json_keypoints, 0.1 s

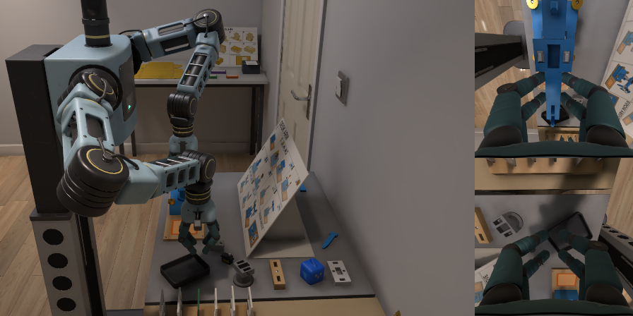R 303 -259 913, 0 1 -100, -100 0 0, 13, tips 18 -14 131, 19 15 131, -19 15 131, -19 -15 131. L 255 19 963, -1 0 -100, 100 1 -1, 17, tips 18 16 130, 19 -17 131, -19 -18 130, -19 16 131. Base. Camera 325 -1142 1572, 7 90 -43, 100 -7 2
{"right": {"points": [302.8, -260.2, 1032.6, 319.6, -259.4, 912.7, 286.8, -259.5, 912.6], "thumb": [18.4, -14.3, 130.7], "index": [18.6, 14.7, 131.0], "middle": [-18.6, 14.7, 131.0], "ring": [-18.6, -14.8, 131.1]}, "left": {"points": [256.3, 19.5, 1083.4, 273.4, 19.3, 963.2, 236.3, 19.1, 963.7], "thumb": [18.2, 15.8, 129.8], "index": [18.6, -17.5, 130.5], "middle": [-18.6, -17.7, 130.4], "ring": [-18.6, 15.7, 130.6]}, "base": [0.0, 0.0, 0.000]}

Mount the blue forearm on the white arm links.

{"right": {"points": [302.8, -260.0, 1032.7, 319.7, -259.2, 912.8, 286.9, -259.3, 912.6], "thumb": [18.4, -14.5, 130.8], "index": [18.6, 15.0, 131.1], "middle": [-18.6, 14.3, 131.2], "ring": [-18.6, -14.1, 131.4]}, "left": {"points": [256.6, 19.9, 1082.8, 267.1, 19.6, 962.7, 243.2, 19.4, 962.9], "thumb": [18.2, 13.9, 128.8], "index": [18.6, -13.5, 129.0], "middle": [-18.6, -13.7, 128.9], "ring": [-18.6, 12.2, 129.1]}, "base": [0.2, -0.1, 0.000]}
